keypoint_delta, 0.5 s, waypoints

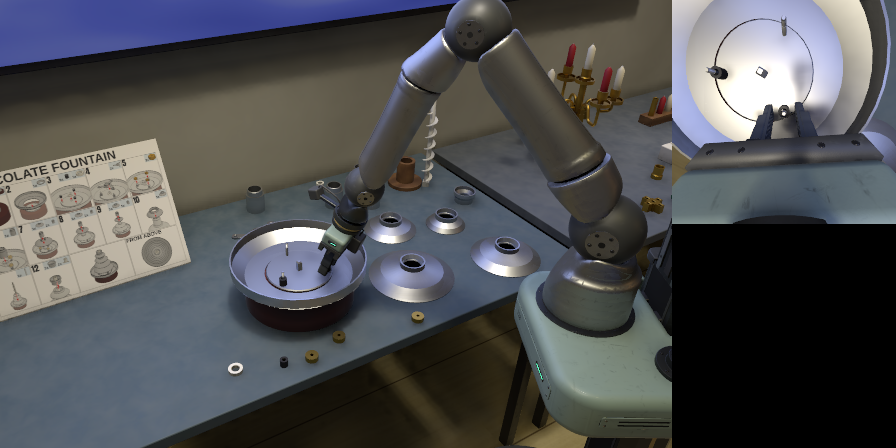R -10 780 1047, -31 94 15, 43 0 90, 30. Base. Camera 874, 0 54 84, 100 -1 0

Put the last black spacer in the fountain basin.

R494445488498501491506501509 B500500500
